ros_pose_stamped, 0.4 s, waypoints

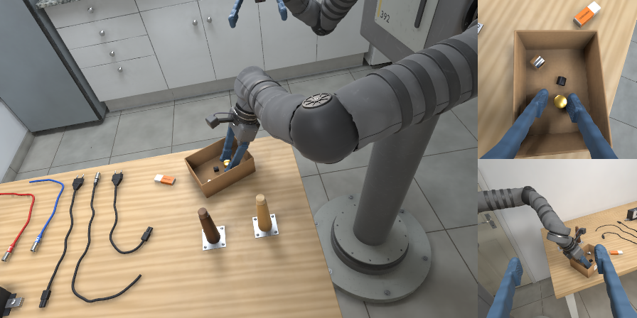R 356 -239 313, 32 91 -25, 94 -34 -4, 124. L 539 -27 23, 43 3 -90, 7 -100 0, 33. Camera 562 579 699, -6 -67 -74, -96 25 -15
right_pose: {position: {x: 0.3559, y: -0.2388, z: 0.3126}, orientation: {x: -0.656, y: -0.443, z: -0.491, w: 0.364}}
right_gripper: {position: 0.1240}
left_pose: {position: {x: 0.5395, y: -0.0267, z: 0.0228}, orientation: {x: -0.974, y: -0.034, z: -0.223, w: 0.009}}
left_gripper: {position: 0.0327}

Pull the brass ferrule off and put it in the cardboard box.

left_pose: {position: {x: 0.5259, y: -0.0277, z: 0.0922}, orientation: {x: -0.974, y: -0.034, z: -0.223, w: 0.009}}
left_gripper: {position: 0.0728}
